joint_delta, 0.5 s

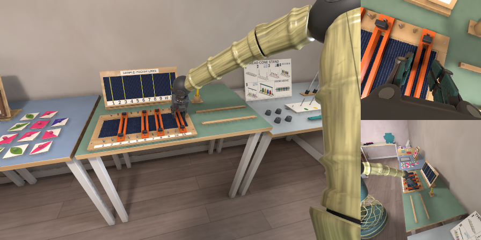R joints 134 22 33 103 100 38 66, 848 -127 47, 45 2 -89, 4 -100 0, 46. Torso joints 492. Base. Camera 137 -16 517, 80 -14 -59, -17 -99 0

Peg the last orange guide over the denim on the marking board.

R499499500500498499502500 T546 B500500500
